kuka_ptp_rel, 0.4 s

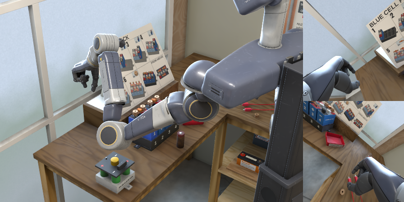R joints 63 14 -13 108 38 -101 -52, 370 -395 122, 0 1 -100, 96 28 0, 16, tips 15 25 124, 15 69 126, 7 44 75, -10 40 66, -21 39 59. L joints 45 63 -38 95 33 -105 24, 546 333 324, 0 0 -100, -97 -26 0, 14, tips 15 -26 125, 15 -67 125, 6 -44 74, -10 -40 66, -22 -39 59. Torso joints 632. Base. Camera -666 954 1085, 68 -51 -52, -60 -80 1

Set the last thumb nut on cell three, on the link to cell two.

R: PTP_REL {A1 3.10, A2 -2.07, A3 2.48, A4 -8.54, A5 -0.14, A6 5.40, A7 -11.00}
R: GRIP(16.2)
